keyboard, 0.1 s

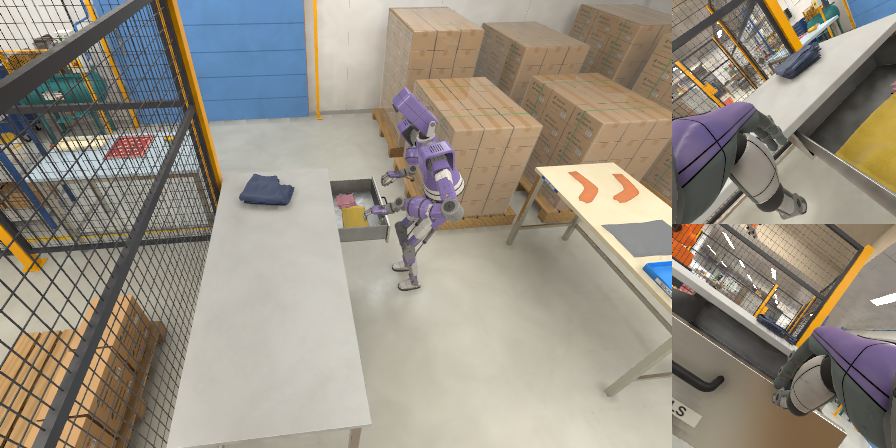R 355 1480 2036, -61 78 -12, -77 -62 -16, 1, tips 15 39 124, 21 55 125, 4 56 125, -12 57 122. L 229 1379 1546, -25 97 6, 94 26 -23, 70, tips 14 -5 124, 21 -89 125, 4 -89 125, -13 -90 122. Base. Camera 2262, 0 68 74, 100 -1 0

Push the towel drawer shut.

R> f15 s2 x1 thumb 1 5 -2 index 0 -2 -1 middle 0 -2 -1
